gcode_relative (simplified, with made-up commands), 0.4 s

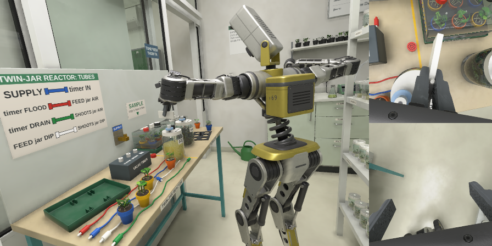R 345 -372 250, 41 -11 -90, -26 -96 0, 110. L 311 461 244, 40 22 -89, 48 -88 0, 7. Base. Camera -726 697 408, 93 -30 -21, -33 -94 -10

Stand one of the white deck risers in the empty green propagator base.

T1 G91 G1 X0.7 Y1.0 Z-0.2
T2 G91 G1 X-0.4 Y0.5 Z-0.2 A0.0 B0.0 C0.0 S0.0
M100 (base) 1.8 0.0 5.6
